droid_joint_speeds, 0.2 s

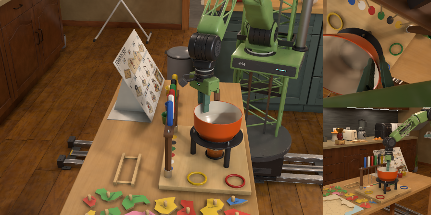R joints 2 44 83 4 51 29, 976 -21 164, 3 5 -100, -55 -83 -6, 15. Torso joints 561. Base. Camera 2196 350 885, -80 -35 -49, -40 92 0

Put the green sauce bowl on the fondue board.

[0.01, -0.11, -0.09, -0.01, 0.20, 0.01, 0.86, 0.000, 0.000, 0.000, 0.00]
